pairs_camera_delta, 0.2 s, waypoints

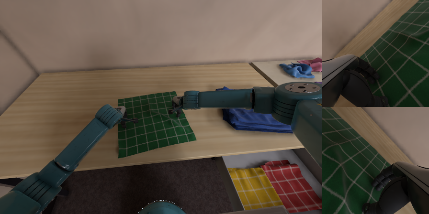R 87 26 688, 0 65 76, -19 -74 64, 42, tips 15 18 124, 21 76 125, 4 75 125. L -189 78 643, -1 64 77, 21 75 -63, 42, tips 14 -19 124, 21 -76 125, 4 -76 125. Base. Head -6 49. Camera 1329, 0 -66 -75

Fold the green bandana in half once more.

R: position x=+0 y=+2 z=+2 rotation rx=-0.1 ry=+0.0 rz=+0.0 thumb thumb_x=+0 thumb_y=+0 thumb_z=+0 index index_x=+0 index_y=+0 index_z=+0 middle middle_x=+0 middle_y=+0 middle_z=+0 | L: position x=+0 y=+2 z=+3 rotation rx=-0.2 ry=-0.1 rz=+0.1 grip=+1 thumb thumb_x=+1 thumb_y=+1 thumb_z=+0 index index_x=+0 index_y=+0 index_z=+0 middle middle_x=+0 middle_y=+0 middle_z=+0 | base forward=+0 left=+0 turn_left=+0.0
